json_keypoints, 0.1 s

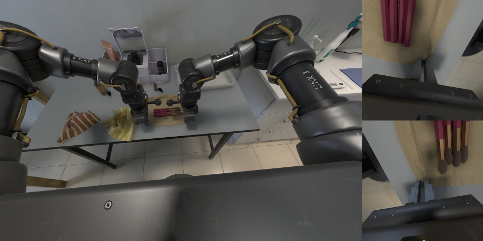R 457 -69 14, 0 0 -100, 100 1 0, 11. L 463 146 13, 0 0 -100, -100 -1 0, 10. Base. Head -5 58. Camera 118 -6 559, 53 -5 -85, -9 -100 0
{"right": {"points": [456.9, -68.7, 133.7, 441.7, -68.7, 13.6, 472.7, -68.5, 13.7]}, "left": {"points": [463.8, 145.8, 133.2, 448.5, 145.5, 13.3, 478.1, 145.8, 13.2]}, "base": [0.0, 0.0, 0.000], "head": [-0.089, 1.011]}

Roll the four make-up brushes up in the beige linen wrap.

{"right": {"points": [459.3, -68.3, 133.5, 445.9, -68.4, 13.5, 473.0, -68.2, 13.5]}, "left": {"points": [466.6, 146.1, 132.1, 453.0, 145.9, 12.1, 479.8, 145.9, 12.0]}, "head": [-0.090, 1.010]}
